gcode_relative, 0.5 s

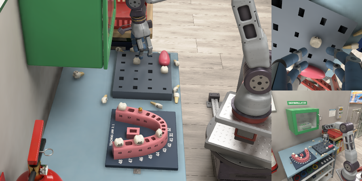R 432 -474 89, -9 10 -99, -72 -70 -1, 42, tips 18 -29 147, 18 29 147, -18 29 147, -18 -30 147. Base. Camera 1925 143 1100, -73 -32 -60, -41 91 3

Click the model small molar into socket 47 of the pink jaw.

G91 G1 X-7.3 Y3.8 Z19.7 A2.9 B18.0 C42.5 S41.9
